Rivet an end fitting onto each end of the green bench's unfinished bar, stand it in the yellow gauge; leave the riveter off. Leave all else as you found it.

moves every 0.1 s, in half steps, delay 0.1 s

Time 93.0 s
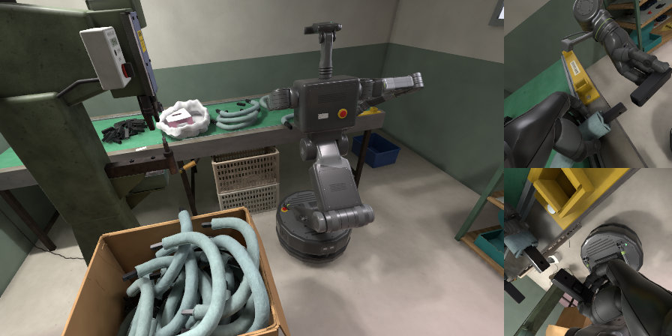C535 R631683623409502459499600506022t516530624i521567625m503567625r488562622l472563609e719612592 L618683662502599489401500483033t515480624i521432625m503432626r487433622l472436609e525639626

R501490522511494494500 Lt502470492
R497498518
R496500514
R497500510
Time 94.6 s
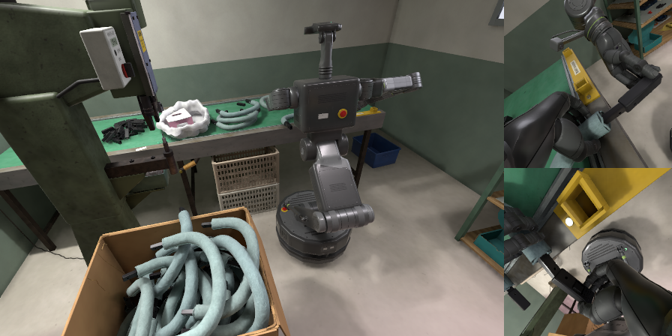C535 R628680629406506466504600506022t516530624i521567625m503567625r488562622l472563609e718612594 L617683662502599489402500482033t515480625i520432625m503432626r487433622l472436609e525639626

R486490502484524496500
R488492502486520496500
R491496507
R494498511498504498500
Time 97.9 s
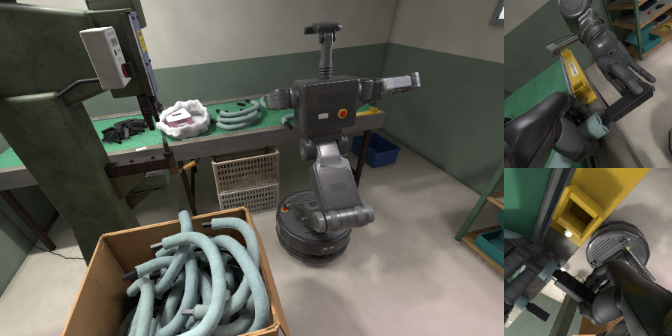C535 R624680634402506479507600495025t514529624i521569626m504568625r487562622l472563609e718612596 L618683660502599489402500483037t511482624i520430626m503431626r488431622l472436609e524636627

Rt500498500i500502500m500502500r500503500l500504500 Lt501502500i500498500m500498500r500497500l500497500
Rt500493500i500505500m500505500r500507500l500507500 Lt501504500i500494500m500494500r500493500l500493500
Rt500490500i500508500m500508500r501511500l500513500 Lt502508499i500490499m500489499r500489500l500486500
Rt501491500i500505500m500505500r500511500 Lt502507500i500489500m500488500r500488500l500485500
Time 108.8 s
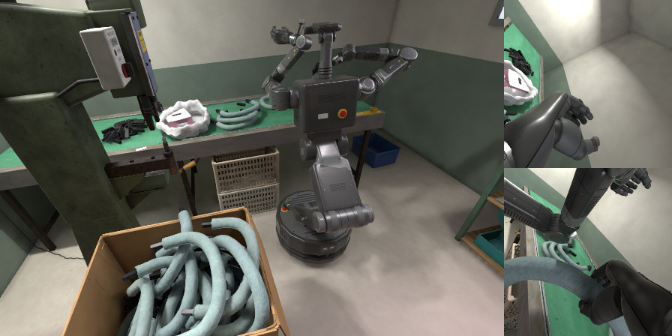C535 R597607637468594514414465536012t515533623i520560624m504560624r488564621l472565610e709586607 L538538661490474596600500510032t515476624i521430626m504430626r488430622l473428609e523613632

R519472483498458500500
R520472491498460498500t501508498i500495499r500499500l499498500
R518472491498458498500
R516472488498458498500
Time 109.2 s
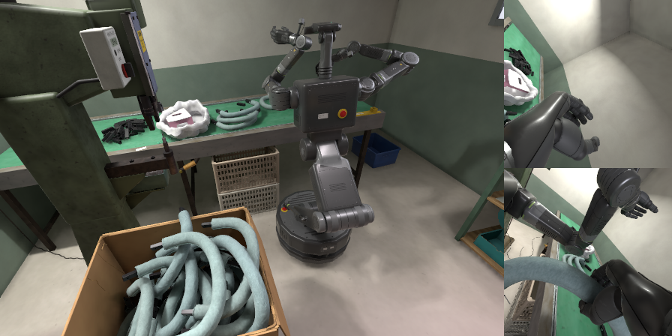C535 R602601634465594504407465511012t515533623i520561625m504560624r488564621l472565610e710589608 L538538661490474596600500510032t515476624i521430626m504430626r488430622l473428609e523613632

R516472490498460498500e489494517
R518472491500460498500r500499500l501497499
R518472491500462498500
R509482493500474500500
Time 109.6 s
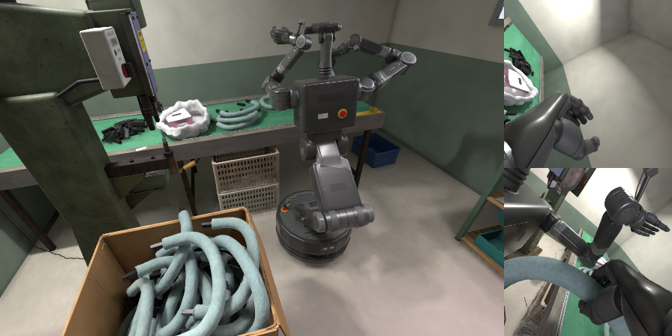C535 R606596631466594493408466481012t516533623i521561625m504560624r488563621l472564609e707588611 L538538661490474596600500510032t515476624i521430626m504430626r488430622l473428609e523613632

Ri500494498l500499500
R499496496
hold
R499496496500500498500
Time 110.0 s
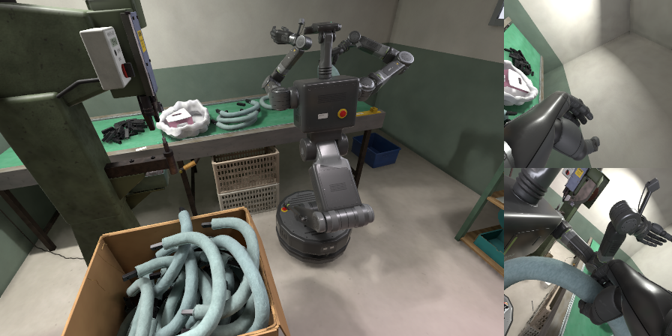C535 R607595631466594491409465476012t516533623i521560624m504560624r488563621l471564609e707588612 L538538661490474596600500510032t515476624i521430626m504430626r488430622l473428609e523613632

R498498498
hold
hold
hold
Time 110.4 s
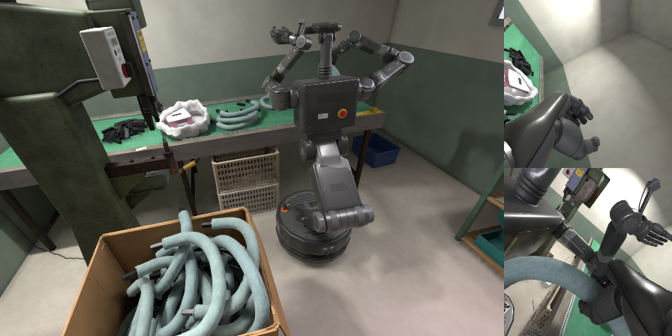C535 R607595631467594491409466476012t516533623i521560624m504560624r488563621l471564609e707588613 L538538661490474596600500510032t515476624i521430626m504430626r488430622l473428609e523613632

B500501503
Rt499508498i500495499r500499500l501498500 B501502509
B501504516
B501506523
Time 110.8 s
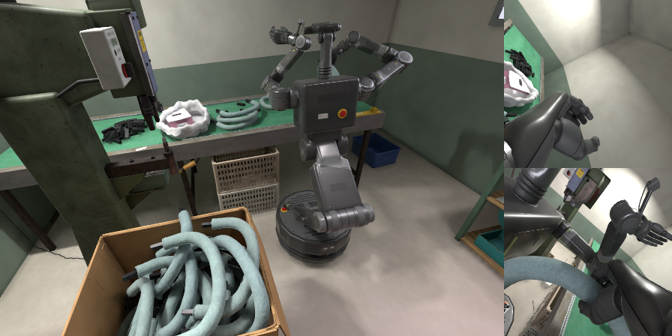C535 R603595632467594490410465473012t515533623i521560625m504560624r488562621l472564610e704588616 L533538660487475596599500513032t515476624i521430626m504430626r488430622l473428609e520613630

B502508529
B503510535
B503512541
B502513547
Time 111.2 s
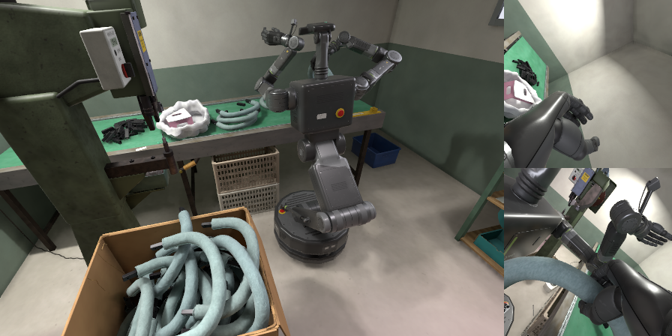C535 R590595633468594487413465465013t515533623i521560625m504560624r488562621l472564610e692588628 L519538654478474594597500523032t515476624i521430626m504430626r488430622l473428609e507613623

B503514553
B503516558
B503517561
B504518567
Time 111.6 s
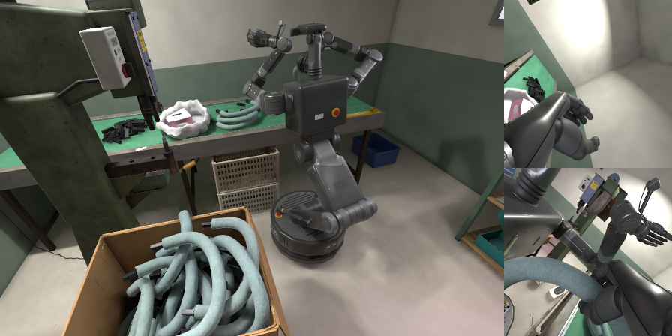C535 R569595632471594482420465450013t515533623i521560625m504560624r488562621l472564610e670588644 L495538641462474589592500539032t515476624i521430626m504430626r488430622l473428609e489613608

B504519571
B504520573
B504521576
B504522580
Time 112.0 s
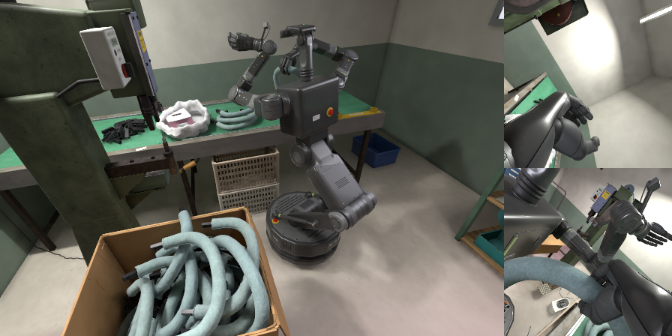C535 R538595625476594475435465432013t515533623i521560625m504560624r488562621l472564610e637588660 L464538614441474577579500561032t515476624i521430626m504430626r488430622l473428609e469613585

B504523583
B504523583
B504523584
B504523584
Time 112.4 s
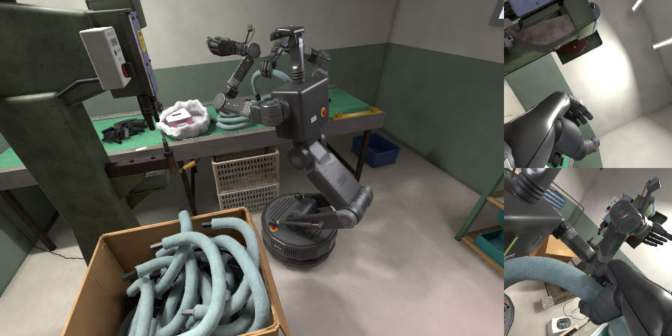C535 R510595609483594470455466418013t515533623i521560625m504560624r488562621l472564610e597588669 L441538580424474559561500579032t515476624i521430626m504430626r488430622l473428609e453613553

B505524585
B505523583
B504523582
L503498496 B504522581
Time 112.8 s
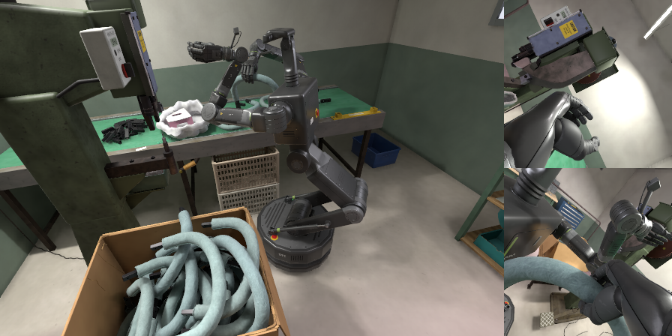C535 R486595587492594467477466409013t515533623i521560625m504560624r488562621l472564610e556588667 L427539542411475538540500592032t515476624i521430626m504430626r488430622l473428609e445613519

B504521579
B504521577
B504521574
B503520570
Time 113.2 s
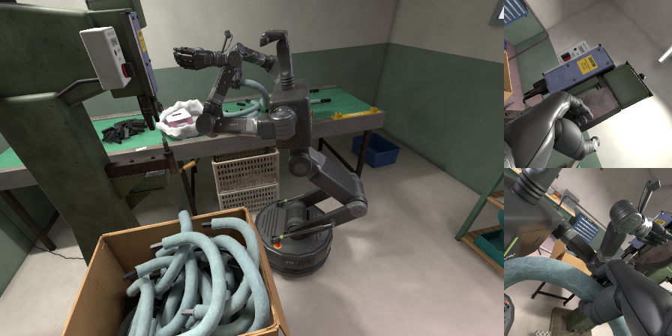C535 R471595563499594465498465406013t515533623i521560625m504560624r488562621l472564610e519588656 L423538505405474517518500598032t515476624i521430626m504430626r488430622l473428609e446613486

B503518565
B503516561
B503515557
B503514552
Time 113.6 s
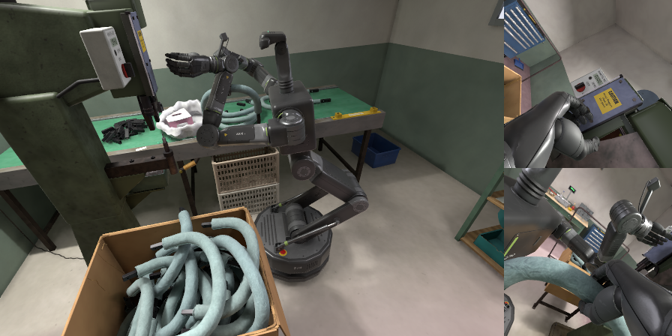C535 R463595544505594466513466407013t515533623i521560625m504560624r488562621l472564610e493588641 L426538479403474501501500600032t515476624i521430626m504430626r488430622l473428609e453613461

B503513545
B503511540
B502509534
B502507528
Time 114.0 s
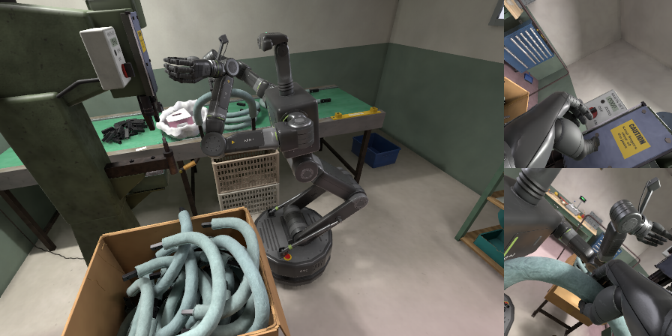C535 R459595528509594467525466409013t515533623i521560625m504560624r488562621l472564610e477588629 L430539459404475489489500599032t515476624i521430626m504430626r488430622l473428609e460613445

B501506521
B501504515
B501502508
hold
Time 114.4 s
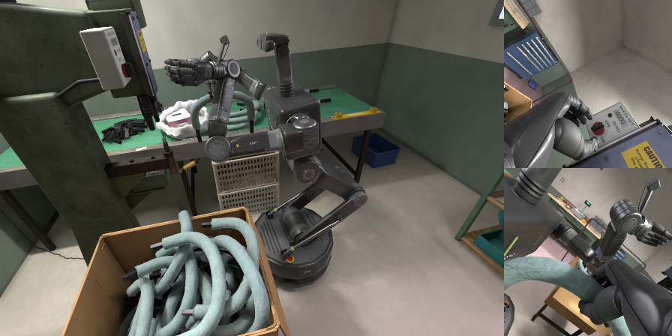C535 R459595522511594467529466411013t515533623i521560625m504560624r488562621l472564610e471588624 L433538452405474485484500599032t515476624i521430626m504430626r488430622l473428609e463613439

hold
hold
hold
hold
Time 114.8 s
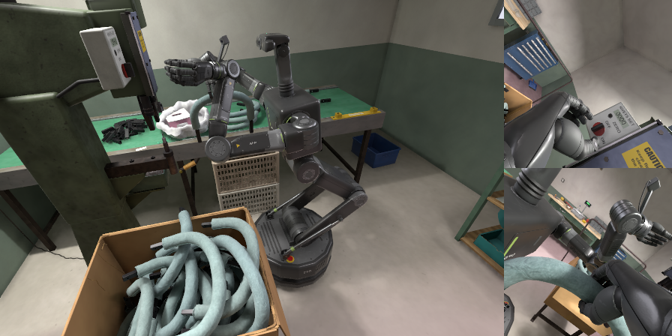C535 R459595522511594467529465411013t515533623i521560625m504560624r488562621l472564610e471588623 L433538453405474485484500599032t515476624i521430626m504430626r488430622l473428609e463613439

hold
hold
hold
L471496477502498486500e501488494
L436492456506496473500e501478492
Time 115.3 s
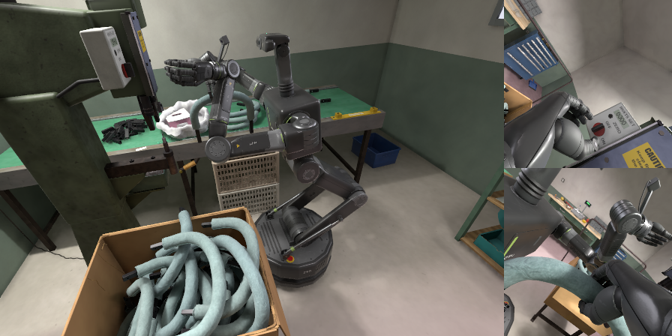C535 R459595522511594467529466411013t515533623i521560625m504560624r488562621l472564610e471588623 L432538452404475485484500599032t515476624i521430626m504430626r488430622l473428609e463612439

L420492443507494465500e501470494
L421494447505494466500i500502500m500501500r500502500l500502500e502464490
L431496461503496478500t500495499i500504499m500502499e502474490
L443496477t500498500i500503500m500503500r500503500e501488496
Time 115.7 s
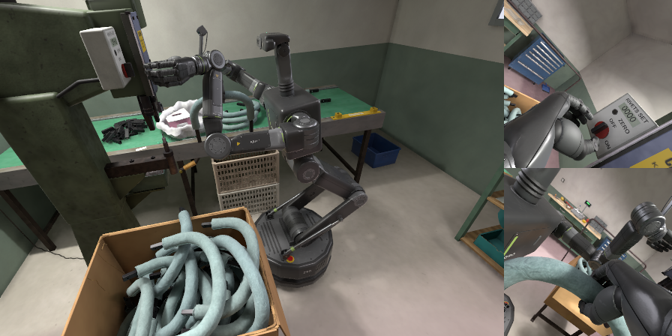C535 R459595522511594467529466411013t515533623i521560625m504560624r488562621l472564610e471588624 L415538442402498480480500598031t515476624i521431626m504430626r488431622l473428609e463606437

L457498487t500497500i500503500m500501500l500502500
L471498491t501491498i500505499m500503499
L487498494t500499500i500501500m500501500
Lt500502501i500498500
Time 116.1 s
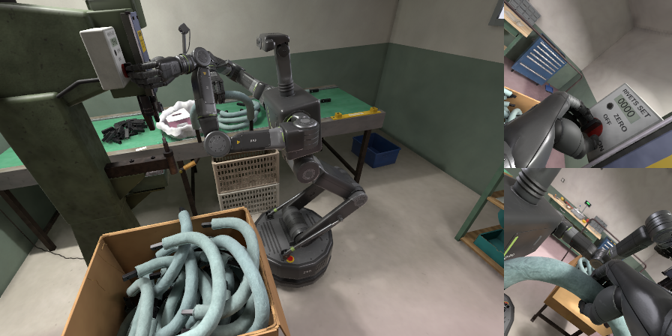C535 R459595522511594467529465411013t515533623i521560625m504560624r488562621l472564610e471588624 L406538439402500480480500598019t516469623i521436625m504434625r488433622l473431609e463606437

hold
Lt500500501i500502500m500502500r500504500l500503500
Lt500495500i500505500m500505500r500506500l500505500
Lt500494500m500505500r500506500l500505500
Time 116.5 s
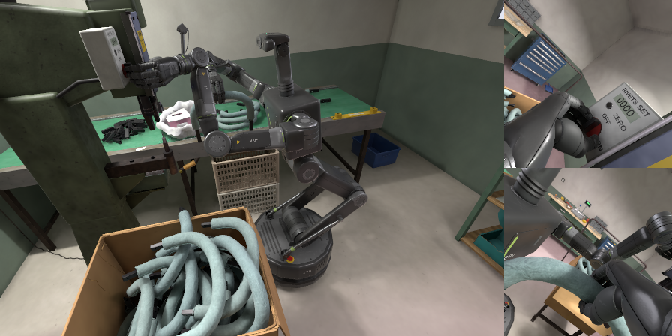C535 R459595522511594467529466411013t515533623i521560625m504560624r488562621l472564610e471588624 L407538439402500480480500598021t515471625i521436625m504435625r488436622l472433609e463606437

Lt500494500i500501500m500505500r500506500l500506500
Lt500495500i500499500m500499500r500506500l500506500
Lt500495500r500506499l500506500
Lt499495500r500506499l500506500
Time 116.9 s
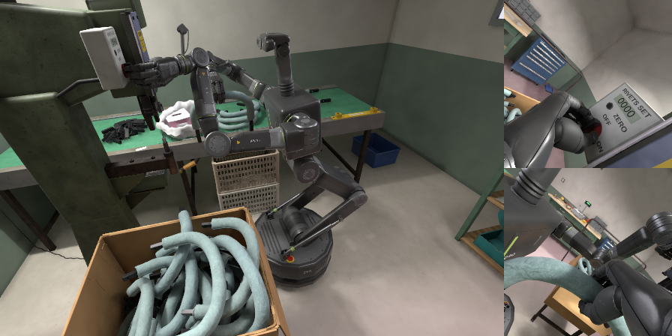C535 R459595522511594467529466411013t515533623i521560625m504560624r488562621l472564610e471588624 L407538439402500480480500598014t516464625i521436626m504436626r488444622l472441609e463606437

Lt499495500r500505500l500506500
Lt500495500
Lt500496498i500503499m500502499r500495500l500495500
Lt501490495i500507498m500504498
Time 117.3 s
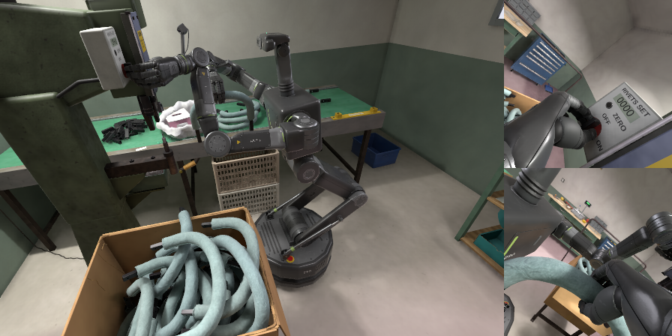C535 R459595522511594467529465411013t515533623i521560625m504560624r488562621l472564610e471588624 L407538440402500480480500598009t515459625i521435626m504435626r488447622l472445610e463606437

Lt502483493i499511497m500506498
L502496498494500499500t502482492i499511497m500506498
L502496498457500491500
L503496496416500483500i500511497m500506498e522526412
